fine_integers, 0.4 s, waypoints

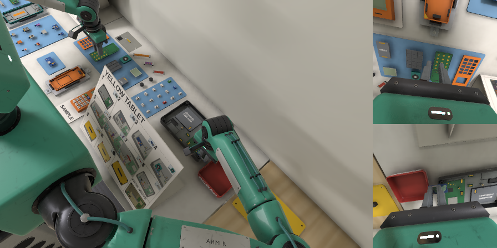R 478 -228 70, -1 0 -100, 0 100 0, 11. L 455 412 67, 0 -1 -100, 0 100 -1, 20. Base. Camera 113 -391 948, 40 30 -87, 74 -66 11
47798,-22839,7002,58,-31353,-41,1096,45506,41221,6706,-28,-31393,85,1995,0,0,0

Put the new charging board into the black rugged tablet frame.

47543,-30904,6501,-79,-31259,-61,0,37427,46141,6760,-40,-31399,-31,1995,-1,1,2
